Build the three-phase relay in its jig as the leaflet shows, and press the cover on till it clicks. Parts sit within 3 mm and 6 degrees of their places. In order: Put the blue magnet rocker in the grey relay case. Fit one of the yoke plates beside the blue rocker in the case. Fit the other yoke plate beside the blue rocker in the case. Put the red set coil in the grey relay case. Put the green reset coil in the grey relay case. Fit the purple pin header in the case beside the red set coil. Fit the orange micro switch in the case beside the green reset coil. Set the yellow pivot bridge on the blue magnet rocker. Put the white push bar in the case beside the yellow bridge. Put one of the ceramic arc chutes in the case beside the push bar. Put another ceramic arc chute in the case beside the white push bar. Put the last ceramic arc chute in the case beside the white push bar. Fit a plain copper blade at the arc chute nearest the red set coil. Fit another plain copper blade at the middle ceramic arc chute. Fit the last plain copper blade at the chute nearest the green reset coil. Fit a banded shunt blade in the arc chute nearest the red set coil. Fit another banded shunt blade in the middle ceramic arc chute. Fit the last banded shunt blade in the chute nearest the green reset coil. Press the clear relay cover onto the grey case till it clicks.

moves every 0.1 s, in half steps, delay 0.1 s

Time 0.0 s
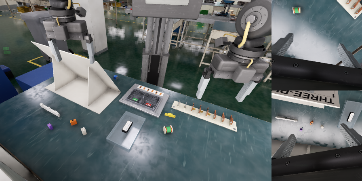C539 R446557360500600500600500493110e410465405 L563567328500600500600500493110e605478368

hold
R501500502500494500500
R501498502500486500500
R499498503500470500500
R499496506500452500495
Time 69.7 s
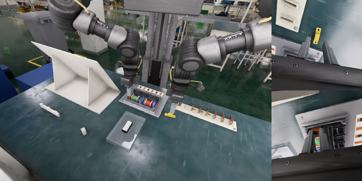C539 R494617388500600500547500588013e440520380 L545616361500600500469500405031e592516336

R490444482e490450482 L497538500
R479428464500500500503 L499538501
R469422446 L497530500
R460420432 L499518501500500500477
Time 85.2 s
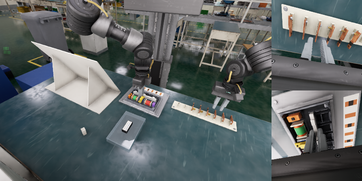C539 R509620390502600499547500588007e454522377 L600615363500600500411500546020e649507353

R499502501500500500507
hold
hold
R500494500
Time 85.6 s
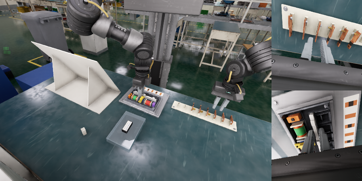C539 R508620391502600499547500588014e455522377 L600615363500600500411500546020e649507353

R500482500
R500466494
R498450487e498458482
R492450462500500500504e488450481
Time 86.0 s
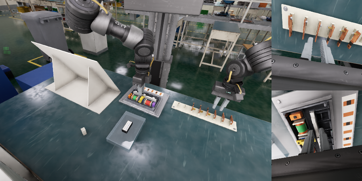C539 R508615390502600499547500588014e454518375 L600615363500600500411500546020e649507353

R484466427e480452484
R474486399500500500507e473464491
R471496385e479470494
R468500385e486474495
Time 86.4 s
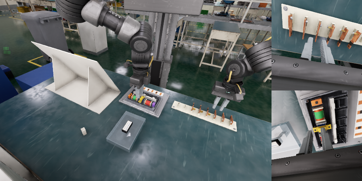C539 R504610372502600499547500588021e450510373 L600615363500600500411500546020e649507353

R465500388e491478495
R457498394500500500505e490480496
R444498398e489484498
R428500410500506500503e480486501
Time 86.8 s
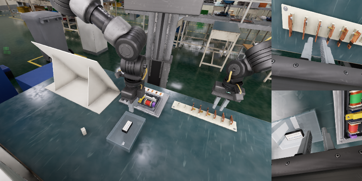C539 R497610353502600500547499588026e449507372 L600615364500600500411500546020e649507353

R411500425499518501500e468490505
R398500442499528501503e455492510
R390500460499530501500
R384500471500530500500
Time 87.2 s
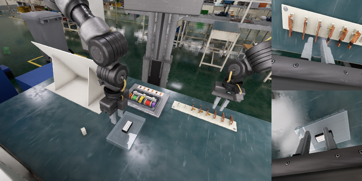C539 R479610339501600499558500582032e443505373 L600615363500600500411500546020e649507353

R383500481501528501500
R388506485501526501505
R399516488501526501500
R422524490500524503500
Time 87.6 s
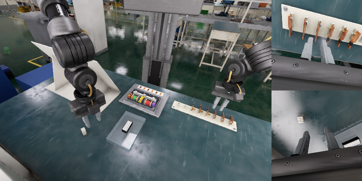C539 R454611334501600500574499568037e430505378 L599615363500600500411500546020e649507353

R452528493500520503500
R482522499500512500500
R497512500
hold
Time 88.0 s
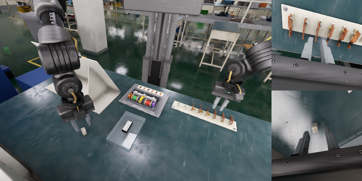C539 R448616334500600500580499560037e429509379 L600615363500600500411500546020e649507353

R500500500
hold
hold
hold
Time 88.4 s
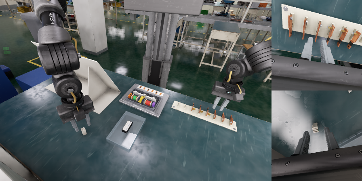C539 R448616334500600500580500560037e429509379 L599615363500600500411500546020e649507353

R499506499
R496514499499502501500
R496526499
R497530500
R497528500
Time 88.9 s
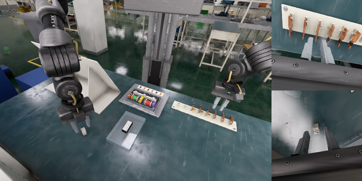C539 R447619333500600500580500559037e432512379 L600615364500600500411500546020e649507353

R500518500
R500510500
hold
hold
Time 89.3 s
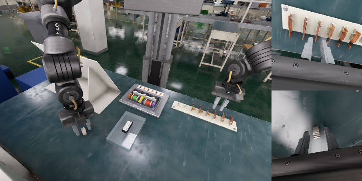C539 R447622333500600500581500559037e433514379 L600615363500600500411500546020e649507353

R500500500500500500463
hold
hold
hold
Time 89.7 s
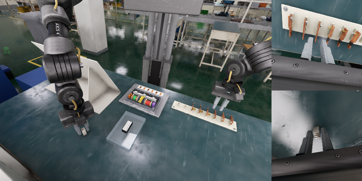C539 R447623333500600500581500559015e433514379 L600615363500600500411500546020e649507353

hold
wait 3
R500490500e496486496
R500476500
R499454501
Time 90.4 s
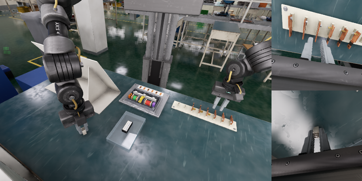C539 R447621333500600500580501559013e433514379 L599615363500600500411500546020e649507353

R504440501501498499500
R524430492501492499500
R549432483500486500500
R580454476500484500500
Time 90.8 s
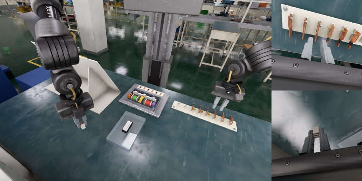C539 R450610332500600500579500562013e428505378 L599615364500600500411500546020e649507353

R598480477501484501500
R606496501501486501500e568498474
R607500526500486500500
R596500552499486499500
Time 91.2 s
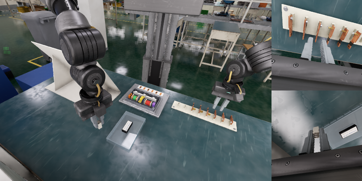C539 R471605331499600500571500571013e441502372 L600615363500600500411500546020e649507353

R591500566500486497500
R586500575501488499500
R582500577500490500500e524504495
R579500580500492500500e530510495
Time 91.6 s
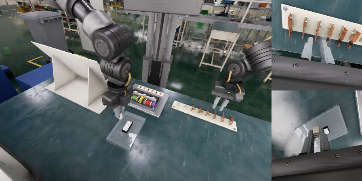C539 R489605345500600500565500576013e445503372 L599615364500600500411500546020e649507353

R578500584500490500500e531512496
R576500582503490500500
R575500584503488500500
R576500585500488500500
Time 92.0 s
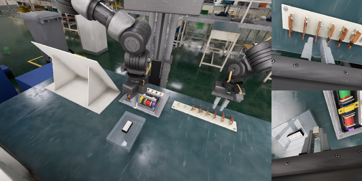C539 R504605362500600500559500581013e452506371 L599615364500600500411500546020e649507353

R575500584500488500500
R578500584500490500500e569518499
R575502581500490500500e575518502
R569510578500488500500e574522506
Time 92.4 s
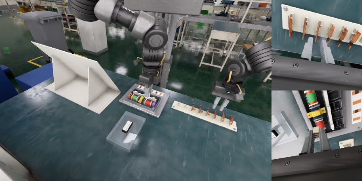C539 R517606376500600500554500584013e461510371 L600615363500600500411500546020e649507353

R559518566500488500500
R540524545501490499500
R521524522
R504516507500496500500
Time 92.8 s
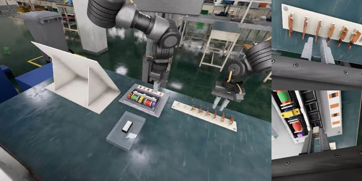C539 R528610388500600500547500588013e474516373 L600615364500600500411500546020e649507353

R501508501500498500500
hold
R500500500
hold
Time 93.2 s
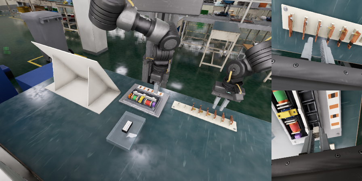C539 R528611388500600500546500589013e475516374 L600615363500600500411500546020e649507353

R497504500
R497514500
R497524500
R500528500
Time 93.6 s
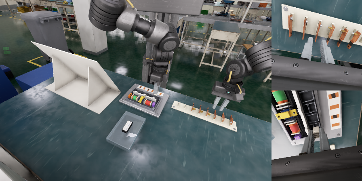C539 R528613388500600500546500589013e475517374 L600615363500600500411500546020e649507353

R500526500
R501522501
R500514500
hold
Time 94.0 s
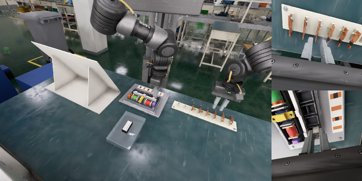C539 R528618388500600500546500589013e475521376 L600615363500600500411500546020e649507353

hold
hold
R500506500
R500510500e497514506
R499510501e496514507
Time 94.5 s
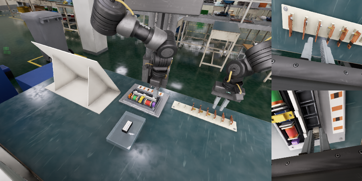C539 R528619388500600500546500589013e475521376 L600615363500600500411500546020e649507353

R499504501500500500510
R500502500500500500508
hold
R500500500
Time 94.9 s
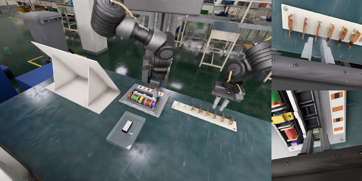C539 R528620388500600500546500589022e475523377 L600615364500600500411500546020e649507353

R500496500
R500486500
R499476501
R488460507500502500500
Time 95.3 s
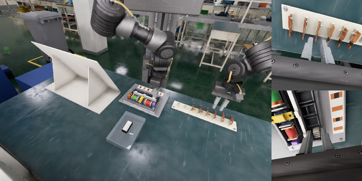C539 R528618388500600500546500589021e475523377 L600615363500600500411500546020e649507353

R471452516500504500500
R439462533500506500500
R411482548500506500503
R394496557e412504506
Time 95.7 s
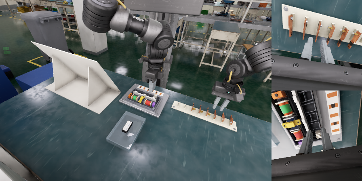C539 R520610392500600500549500587021e469519374 L600615363500600500411500546020e649507353

R392498560500504500504e411504510
R392500560501506501500e409506516
R396500558501506501500e406508524
R393500559501506501500e402508531
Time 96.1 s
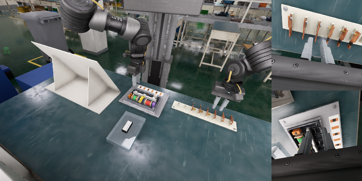C539 R499610404500600500552500585025e451520376 L599615363500600500411500546020e649507353

R393500559500506500500e398506539
R392502560500506500500e390506550
R393500559500506500504
R394500560
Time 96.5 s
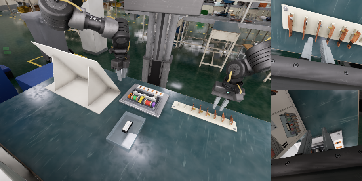C539 R475610417500600500556500583025e424521387 L600615363500600500411500546020e649507353

R394500560500506500505
R394500560500506500500e351502650
R393500559500506500500e349492687
R392502560500506500500
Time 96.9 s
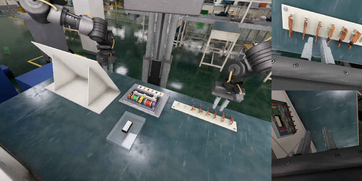C539 R457610427500600500559500581030e402521405 L600615363500600500411500546020e649507353

R390500561500506500500
R393500559500504500500
R393498559499504501503
R393498559499504501500
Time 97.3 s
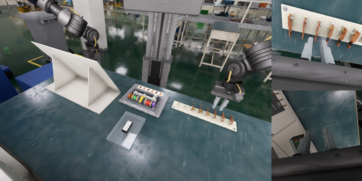C539 R435610439500600501562499579030e380513445 L599615364500600500411500546020e649507353

R393500559500506500503
R394500557500506500500
R393500559500506500500
R393498559
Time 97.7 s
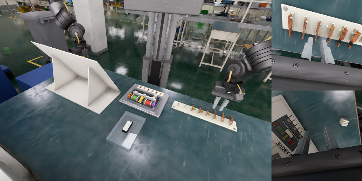C539 R411610452500600500565500576035e375494478 L599615364500600500411500546020e649507353

R396502558499504499500
R403510554500506500500
R414518548500506500503
R440526532
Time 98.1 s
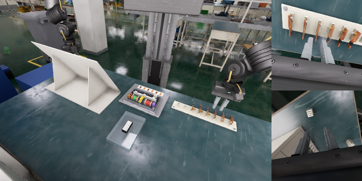C539 R392612463500600500568500573035e376486487 L600615364500600500411500546020e649507353

R469528518500502500500
R492520503
R499506501
hold
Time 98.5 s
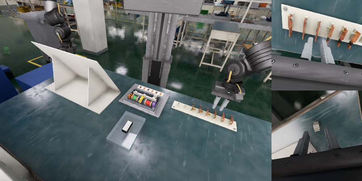C539 R388616465500600500568500573038e376487486 L599615363500600500411500546020e649507353

hold
hold
hold
hold
R497508503
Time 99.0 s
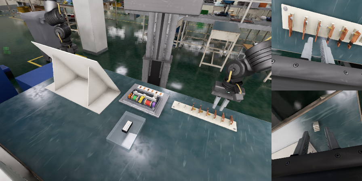C539 R388615465500600500569500573038e376487486 L599615364500600500411500546020e649507353

R496514504500498500500
R497524506
R497530503
R499528501
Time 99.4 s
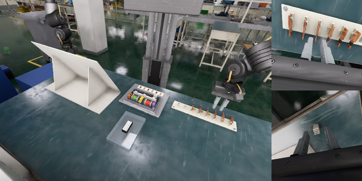C539 R387620466500600500568500573038e376490484 L600615364500600500411500546020e649507353

R500520500
hold
hold
hold
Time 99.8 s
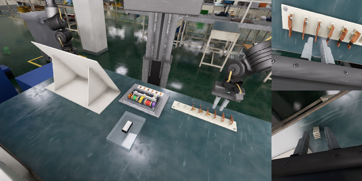C539 R387622466500600500568500573038e376493482 L599615363500600500411500546020e649507353

R500500500500500500462
R500502500
hold
hold
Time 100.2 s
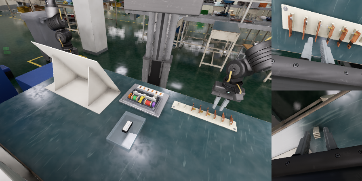C539 R387623466500600500568500573026e376493482 L599615364500600500411500546020e649507353

hold
hold
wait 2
R500488500
R500474500
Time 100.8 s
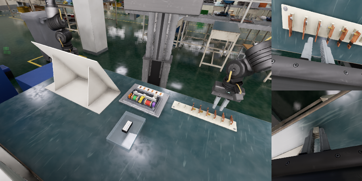C539 R387623466500600500568500573013e376493482 L599615364500600500411500546020e649507353

R500452500500498500500
R506436497
R528428485500496500500
R556438470500494500500
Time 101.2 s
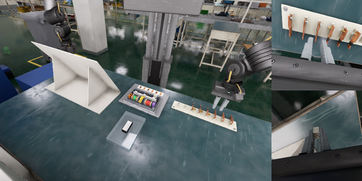C539 R388612466500600500567500574013e376486487 L599615364500600500411500546020e649507353

R581460455500494500500
R595482446500494500500
R601496442
R603502443500496500500e489562424
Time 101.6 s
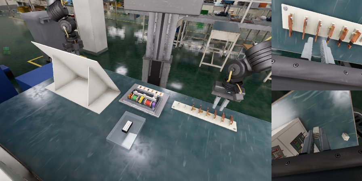C539 R404605457500600500564500577013e376485487 L600615364500600500411500546020e649507353

R603502443500494500500
R603500440500494500500
R604500444501494499500
R604500442501494499500
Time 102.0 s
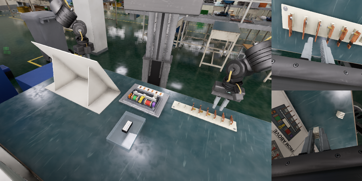C539 R427605444500600500561500579013e375502463 L599615364500600500411500546020e649507353

R603500443
R604500442500496500500e569576295
R603500443500494500500
R601500442501494501500
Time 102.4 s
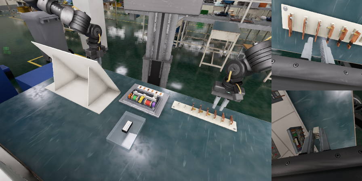C539 R445605434501600500558500581013e382514437 L599615364500600500411500546020e649507353

R606500443501496501500
R604500444500496503500e656508322
R603500446500496500500e654488356
R603500443500496500500e641482388
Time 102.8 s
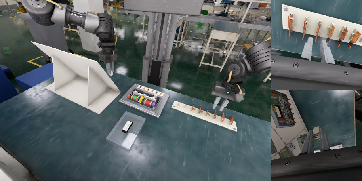C539 R468605421500600500555500584013e416520392 L600615363500600500411500546020e649507353

R604500444500496500500e632478410
R604498444500494500500e624476430
R604500444500494500500e610478447
R606500443500494497500e598484466
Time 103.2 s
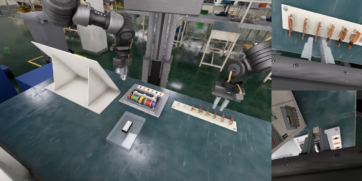C539 R486606411499600500552500585013e436517379 L600615363500600500411500546020e649507353

R603500443
R600500443499496499500
R593508448500494500500
R583516455
